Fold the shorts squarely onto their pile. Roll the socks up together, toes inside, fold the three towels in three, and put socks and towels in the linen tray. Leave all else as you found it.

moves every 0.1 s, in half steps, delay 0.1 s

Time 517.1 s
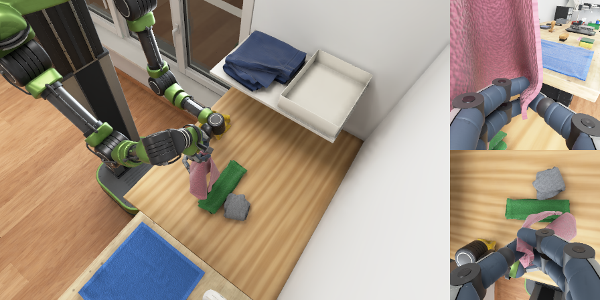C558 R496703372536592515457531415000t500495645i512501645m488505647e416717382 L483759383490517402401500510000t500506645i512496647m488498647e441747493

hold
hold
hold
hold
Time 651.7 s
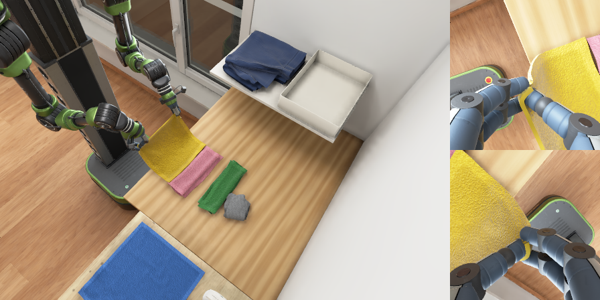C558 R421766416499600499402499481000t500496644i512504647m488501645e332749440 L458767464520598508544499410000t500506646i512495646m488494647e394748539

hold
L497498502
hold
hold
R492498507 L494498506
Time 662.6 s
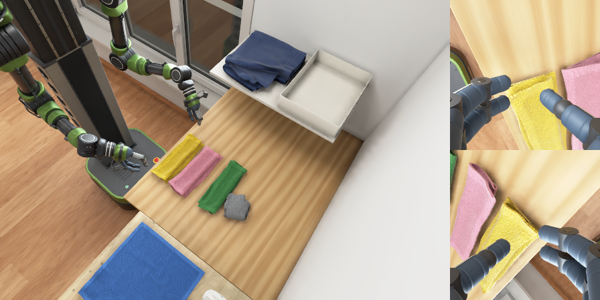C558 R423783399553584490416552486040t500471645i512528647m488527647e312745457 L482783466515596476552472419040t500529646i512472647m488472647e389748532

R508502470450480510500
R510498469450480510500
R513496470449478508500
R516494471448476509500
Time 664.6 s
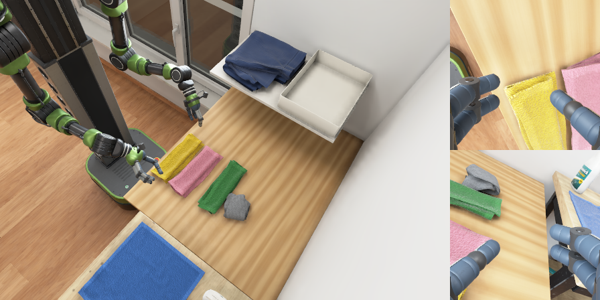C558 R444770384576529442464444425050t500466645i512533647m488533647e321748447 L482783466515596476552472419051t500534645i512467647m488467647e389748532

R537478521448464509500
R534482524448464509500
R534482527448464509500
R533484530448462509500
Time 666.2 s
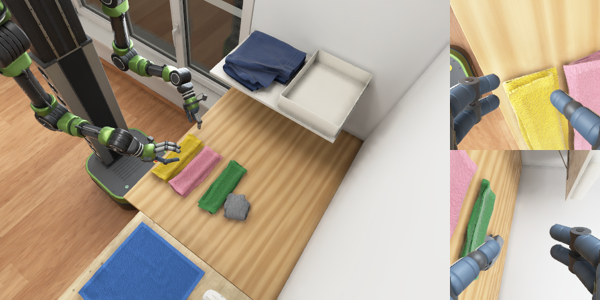C558 R464767408598517510514404524050t500466645i512533647m488533647e332749440 L480784462513597480552477418051t500534645i512467647m488467647e391748532

R504520537453458515500 L492502482506502503500
R502522536455458514500 L492502482
R500524532455458514500 L492504482505500504500
R496524530456460516500 L489504481506500503500
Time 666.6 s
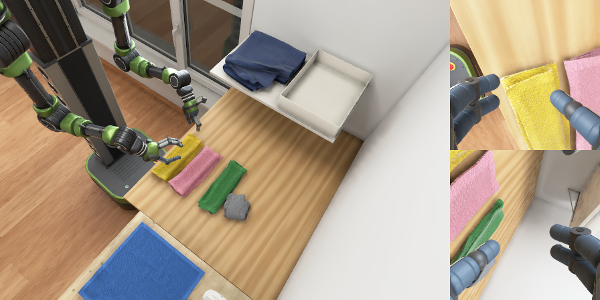C558 R464771415592529527512415552050t500466645i512533647m488533647e335749439 L479784459511598483552480417051t500534645i512467647m488467647e394748531

R494524526456460515500 L489504481506500503500
R493526525457458517500 L488502479506502503500
R491528521457458517500 L488504479506500503500
R489528518458460519500 L490504478506500503500
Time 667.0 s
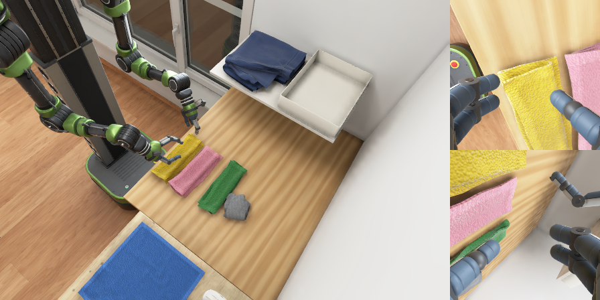C558 R463777419579548539503434575050t500466645i512533647m488533647e338749438 L477785455508599488552485416051t500534645i512467647m488467647e397749530

R487526514460460518500 L490504478507500505500
R485524511460460518500 L490502478
R483524507460460518500 L491502480506502503500
R481524504461460520500 L491502480506502503500
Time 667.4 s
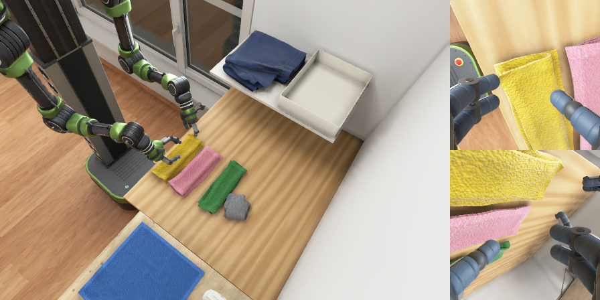C558 R461781421565563542491451587050t500466645i512533647m488533647e341749437 L476786452506599491552489415051t500534645i512467647m488467647e400749528

R482522501462462519500 L491504480506500503500
R480520497462462519500 L489504481506500503500
R480518493462462519500 L489504481505500504500
R479516491463462521500 L490502483505502504500
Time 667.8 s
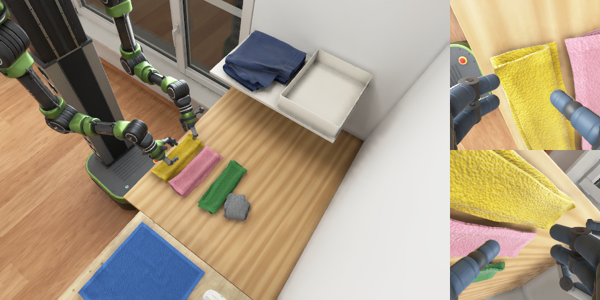C558 R457785420548579539475470592050t500466645i512533647m488533647e343749437 L475787448504600495552493415051t500534645i512467647m488467647e403749526

R480514488463462521500 L491502484505500504500
R481512486464464522500 L492502486505500502500
R480510484466464521500 L492502486504500503500
R480508484466466521500 L493502488504500503500
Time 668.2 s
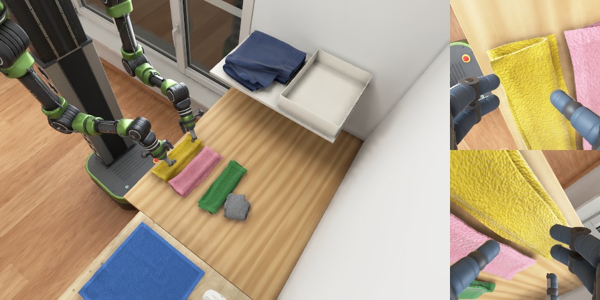C558 R453788417528592528456486589050t500466645i512533647m488533647e346748436 L473788445502600498552497415051t500534645i512467647m488467647e405749524

R480506481466466521500 L494502490
R482502480466466521500 L495500491503500501500
R483498478469466522500 L496500493503502501500
R482496476469468522500 L496500493
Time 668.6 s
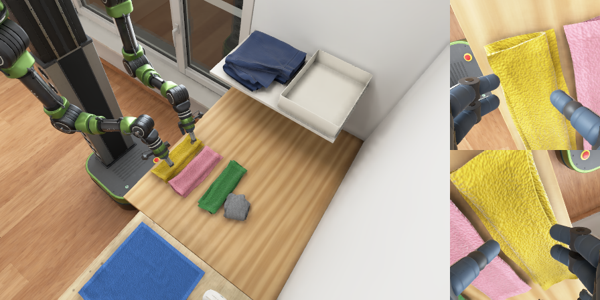C558 R451789414514598516442495581050t500466645i512533647m488533647e349748436 L473788444501600499552499415051t500534645i512467647m488467647e406749522

R484494475470468524500
R486492476471470521500 L496500497501500502500
R490492483479480516500
hold
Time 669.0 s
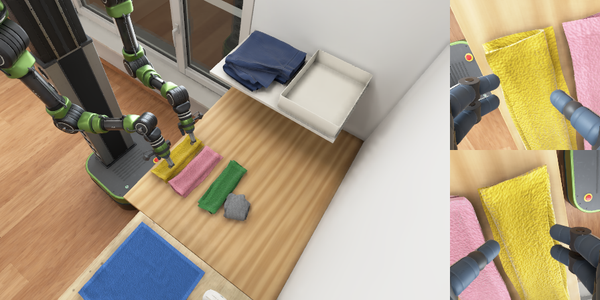C558 R448788410500600501429500571050t500466645i512533647m488533647e351748436 L473788443500600500552500414051t500534645i512467647m488467647e407749522

R496498497497496502500
hold
hold
R498500501500500500500
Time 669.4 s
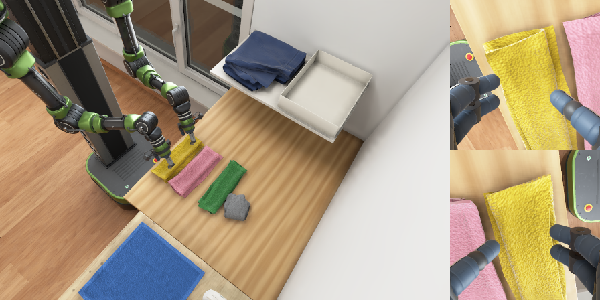C558 R448788409499600499428500570050t500466645i512533647m488533647e351748436 L473788443500600500552500414051t500534645i512467647m488467647e407749522

R498502501 L498502501
R498508501 L498506501
R497514499 L498514501
R497522499 L498522501
R497528499 L500528500
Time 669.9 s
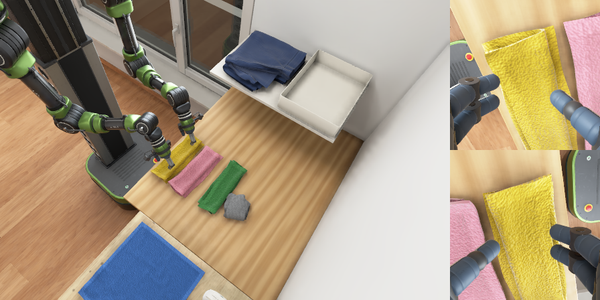C558 R448790409499600499428500570050t500466645i512533647m488533647e351748436 L473790443500600500552500414051t500534645i512467647m488467647e407749522

R499532498 L500532500
R499534498 L501532502
R499534498 L501532502
R498532501 L500532500
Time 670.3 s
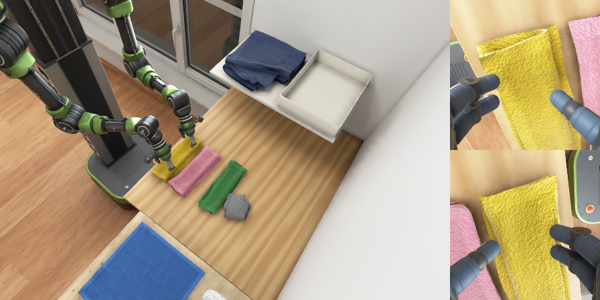C558 R448795409499600499428500570050t500466645i512533647m488533647e351748436 L473795443500600500552500414051t500534645i512467647m488467647e406749522

R498532501 L498532501
R498528501 L498530501
R498524501 L498524501
R498516501 L498516501
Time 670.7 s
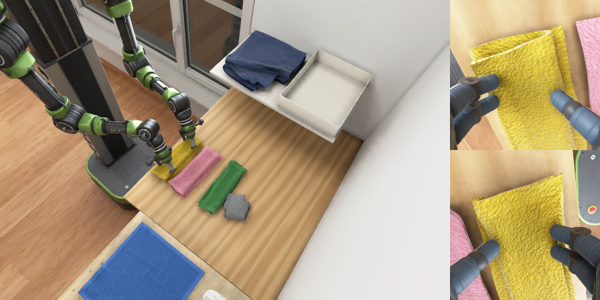C558 R448801409499600499428500570050t500466645i512533647m488533647e350748436 L473801443500600500552500414051t500534645i512467647m488467647e406749522

hold
L498504501
R497504499
hold
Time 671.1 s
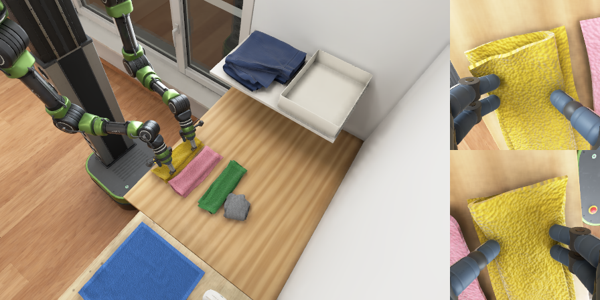C558 R448802409499600499428500570050t500466645i512532646m488533647e351748436 L473802443500600500552500414050t500535645i512467647m488468646e406749522

Ri500502500
Rt500504500i500497500m500496499 Lt500496500i500504500m500504500
Rt500505500i500496500m500495500 Lt500495500i500505500m500505500
hold
Rt500505500i500496500m500496500 Lt500495500i500505500m500505500
Rt500505500i500496500m500495500 Lt500495500i500505500m500505500
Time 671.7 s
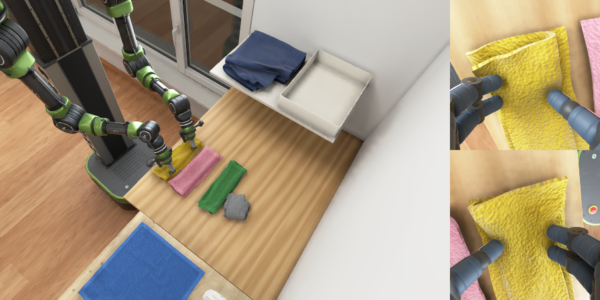C558 R448802409499600499428500570041t500470645i512529646m488529646e351748436 L473802443500600500552500414042t500530646i512471647m488472646e406749522

Rt500505500 Lt500495500i500505500m500505500
Rt500505500i500496500m500495500 Lt500495500i500505500m500505500
Rt500505500i500496500m500495500 Lt500495500i500505500m500505500
Rt500505500 Lt500495500i500505500m500505500
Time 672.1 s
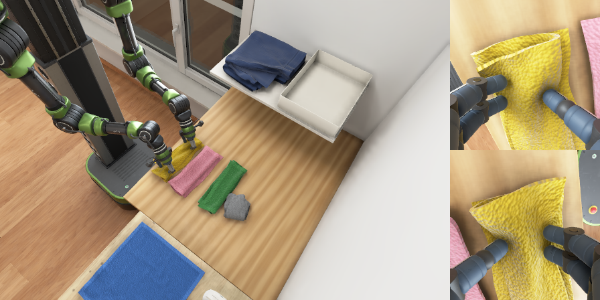C558 R448802409499600499428500570033t500475645i512526646m488525646e350748436 L473802443500600500552500414033t500526646i512475647m488476647e406749522

Rt500505500i500496500m500495500 Lt500495500i500505500m500505500
Rt500505500m500495500 Lt500494500i500505500m500505500
Rt500505500i500496500 Lt500494500i500505500m500505500
Rt500505500i500496501m500495500 Lt500494500i500505500m500505500
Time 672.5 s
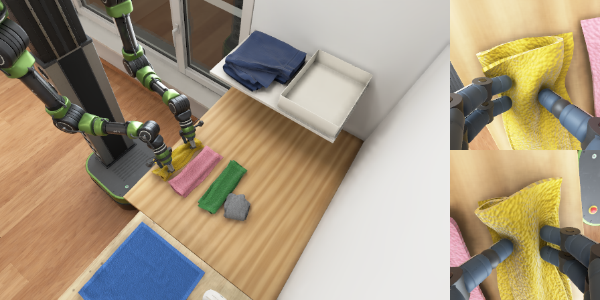C558 R448802409499600499428500570024t500481645i512522646m488521647e350748436 L473802443500600500552500414024t500521646i512480647m488481647e406749522

Rt500505500m500495500 Lt500494500i500505500m500505500
Rt500505500i500496500m500495500 Lt500493499i500505500m500506500
Rt500506500i500494500m500494500 Lt500493499i500505500m500506500
Rt500506500m500494500 Lt500493499i500506500m500507499
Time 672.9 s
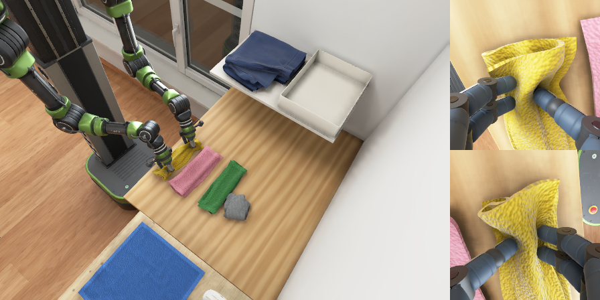C558 R448802409499600499428500570018t500484646i512520647m488518647e350748436 L473802443500600500552500414015t500516646i512484647m488485647e406749522

Rt500507499i500494499m500493499 Lt500498499i500506500m500507499
Rt500502499i500493499m500493499 Li500507499m500508499
Ri500493499m500497499 Li500507499m500508499
Li500507499m500508499
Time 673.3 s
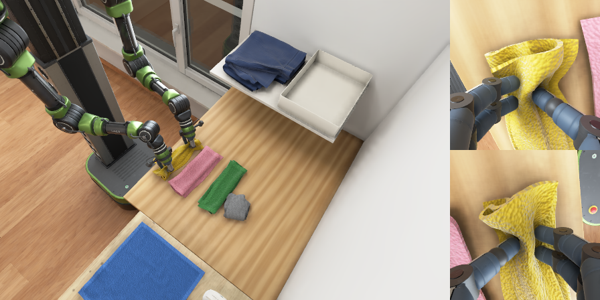C558 R448802409499600499428500570014t500486647i512517647m488516648e350748436 L473802443500600500552500414012t500517646i512488647m488488648e406749522

Ri500493499 Li500507499m500509498
Ri500493499 Lt500497499i500507499m500504498
Rt500507497i500495498m500495498 Li500508499
Rt500513495i500492497m500491497 Lt500492497i500506497m500508496
Rt500518492i500488495m500487495 Lt500486494i500510495m500513495
